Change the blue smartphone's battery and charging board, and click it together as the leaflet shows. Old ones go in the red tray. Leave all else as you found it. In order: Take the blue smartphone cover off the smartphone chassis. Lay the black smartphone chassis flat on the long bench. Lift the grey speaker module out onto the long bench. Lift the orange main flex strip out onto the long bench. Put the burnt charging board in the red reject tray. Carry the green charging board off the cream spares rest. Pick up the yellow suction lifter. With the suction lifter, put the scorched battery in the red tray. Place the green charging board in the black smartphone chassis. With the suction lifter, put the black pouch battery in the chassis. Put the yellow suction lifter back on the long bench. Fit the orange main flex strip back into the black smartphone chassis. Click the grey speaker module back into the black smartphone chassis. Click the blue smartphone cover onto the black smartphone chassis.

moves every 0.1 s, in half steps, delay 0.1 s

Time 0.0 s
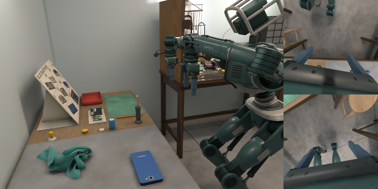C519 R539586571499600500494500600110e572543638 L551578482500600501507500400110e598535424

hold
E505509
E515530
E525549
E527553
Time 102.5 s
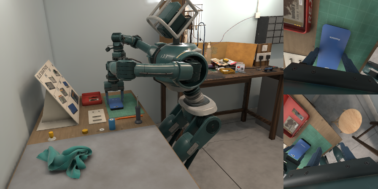C519 R459580604500600500527500596060e486541673 L456616547500600500597500525075e481550476

L500516500
L500520500
L501526498
L501530498
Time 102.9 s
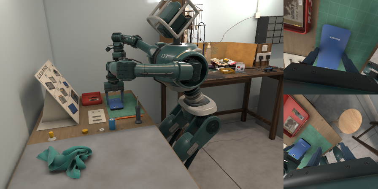C519 R459580604500600500527500596060e486541673 L456616547500600499597500525075e481550476

hold
hold
L501518498
L501510498
L501500498
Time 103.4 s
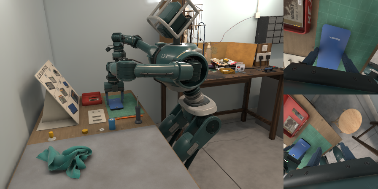C519 R459581604500600500527500596060e486541673 L456617547500600500597500525075e481551476

L501494498
L501492498
hold
hold
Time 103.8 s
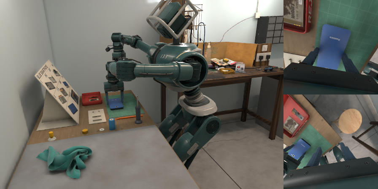C519 R459580604500600500527500596060e486541673 L456616546500600499597500525075e481550476

hold
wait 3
L499504502
L500506500
L500504500
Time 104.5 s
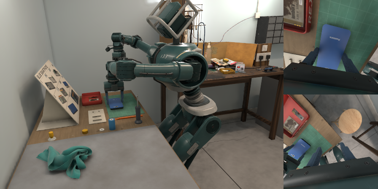C519 R459580604500600500527500596060e486541673 L456616547500600499597500525075e481550476

L500502500500500500521
hold
hold
hold
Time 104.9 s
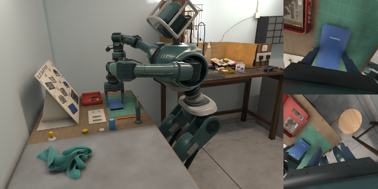C519 R459580604500600500527500596060e486541673 L456617547500600500597500525084e481551476

hold
hold
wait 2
L500496500
L500474500
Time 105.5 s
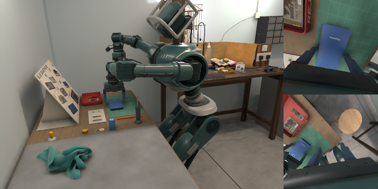C519 R459580604500600500527500596060e486541673 L456617547500600499597500525096e481551476

L501448498
L503430497
L509424493
L525426477e520452475
